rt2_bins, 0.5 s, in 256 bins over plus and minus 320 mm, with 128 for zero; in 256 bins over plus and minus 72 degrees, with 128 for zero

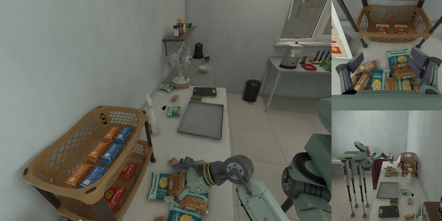R 703 134 1099, 81 0 -59, 0 -100 0, 110. Base. Camera 604 429 1627, 26 -79 -56, -96 -26 -7

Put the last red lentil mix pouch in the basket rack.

1 128 128 128 128 128 128 21 128 128 128
